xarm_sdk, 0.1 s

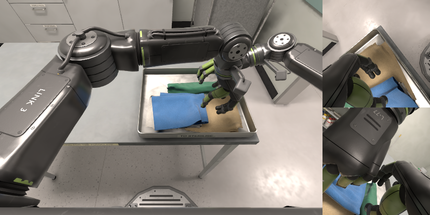R 490 -171 923, 1 44 -90, 0 90 44, 45, tips 15 17 124, 23 77 125, 6 77 125, -10 40 66, -22 39 59. L 389 -168 912, 0 42 -91, -1 91 42, 45, tips 15 -17 124, 24 -77 125, 7 -77 125, -10 -40 66, -21 -39 59. Base. Head 0 55. Camera 95 -3 1328, 57 0 -82, 0 -100 0
right.set_servo_cartesian([490.2, -170.6, 922.6, 154.1, 0.6, 179.6])
right.set_gripper_position(401)
right.move_thumb(15.1, 16.7, 124.1)
right.move_index(23.4, 76.7, 124.7)
right.move_middle(6.3, 77.2, 124.8)
right.move_ring(-9.9, 40.1, 65.7)
right.move_little(-21.6, 39.0, 59.3)
left.set_servo_cartesian([388.8, -167.6, 911.8, 155.3, 0.1, -179.7])
left.set_gripper_position(402)
left.move_thumb(15.1, -16.8, 124.3)
left.move_index(23.8, -77.1, 125.1)
left.move_middle(6.6, -77.4, 125.2)
left.move_ring(-10.0, -40.3, 66.0)
left.move_little(-21.5, -39.1, 59.4)
base.move(0.0, 0.0, 0.0)
head.move(0.0, 54.9)

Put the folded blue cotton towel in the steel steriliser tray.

right.set_servo_cartesian([489.2, -176.2, 942.9, 158.1, 0.6, 179.7])
right.move_thumb(15.0, 16.8, 124.1)
right.move_index(23.4, 76.5, 124.7)
right.move_middle(6.2, 77.9, 124.9)
right.move_ring(-9.9, 40.5, 65.1)
right.move_little(-21.2, 39.8, 58.8)
left.set_servo_cartesian([389.1, -172.7, 931.9, 159.5, -0.1, -179.7])
left.move_thumb(15.4, -16.0, 124.7)
left.move_index(23.8, -77.1, 125.0)
left.move_ring(-10.1, -40.0, 65.1)
left.move_little(-20.8, -39.2, 59.0)
